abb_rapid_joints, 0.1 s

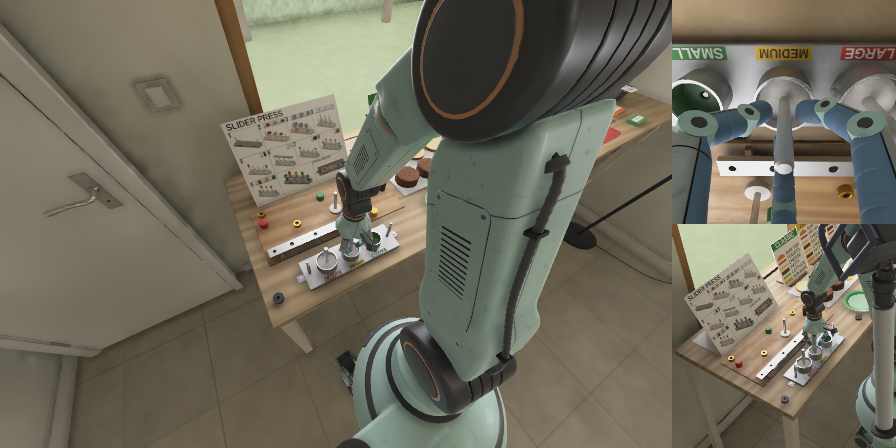R joints 7 10 136 2 27 -66, 310 -39 77, -1 0 -100, 53 85 0, 23, tips 0 -20 146, 17 10 146, -17 10 146. Torso joints 289. Base. Head -30 55. Camera 35 174 670, 50 -29 -82, -50 -87 0
MoveAbsJ [6.9,10.4,136.4,1.6,26.6,-66.1], vmax, fine, tool0;
g_MoveTo 23.3;
Set_thumb [0.0,-19.5,146.1];
Set_index [17.2,9.6,146.1];
Set_middle [-17.1,9.7,146.4];
Set_torso [288.8];
Set_base [0.0,0.0,0.0];
Set_head [-30.0,54.7];

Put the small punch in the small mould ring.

MoveAbsJ [6.9,6.7,135.5,1.4,31.1,-66.0], vmax, fine, tool0;
g_MoveTo 23.6;
Set_thumb [0.0,-19.5,146.2];
Set_index [17.0,9.5,146.2];
Set_middle [-17.1,9.7,146.5];
Set_base [0.0,0.1,0.0];
